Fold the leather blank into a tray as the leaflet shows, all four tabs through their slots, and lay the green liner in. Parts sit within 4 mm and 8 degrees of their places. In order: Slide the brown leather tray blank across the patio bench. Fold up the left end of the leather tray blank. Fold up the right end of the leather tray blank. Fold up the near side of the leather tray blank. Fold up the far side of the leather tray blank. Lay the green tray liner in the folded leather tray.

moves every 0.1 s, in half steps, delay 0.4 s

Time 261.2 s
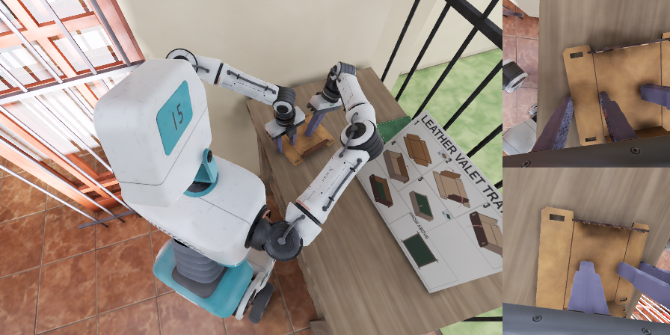C560 R539725405466592479422460452000e559650346 L518725393505600504586493551046e445631400

L528472519511500482500
R497532496 L519482513509500484500
L519486513507500484500
L519490513508500486500
L519492513506500489500
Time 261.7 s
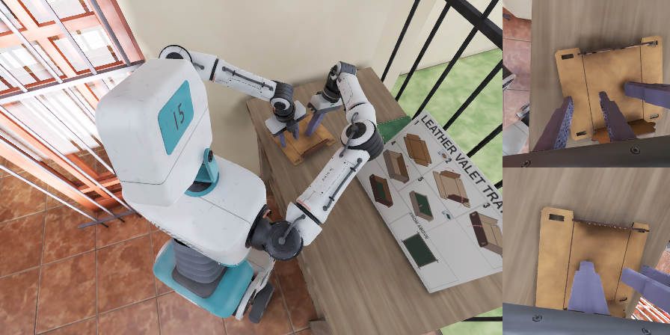C560 R539725406465592480422460452000e559650346 L522718396516598510584481551044e442625399

R497526496 L518498511503500493500
R497518496 L516500511
R497504496 L505488503
R500490498500500500515 L493474495502500500460
R511470506505500493500 L495476497504500497460
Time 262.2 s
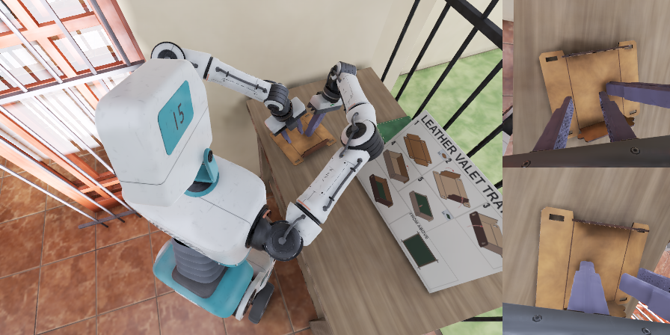C560 R539725406465592480422460452000e559650346 L526715398527595516581468549044e439622397

R526456518509500484540 L504488501503500495460
R539466525514500475540 L512496508503500493500
R546486528517500470530e502476487 L516500509504500491464e501494492
R544500527516500475500 L516504507505500493500e504494491
R537510522512500479500 L511506506503500495500e505498495
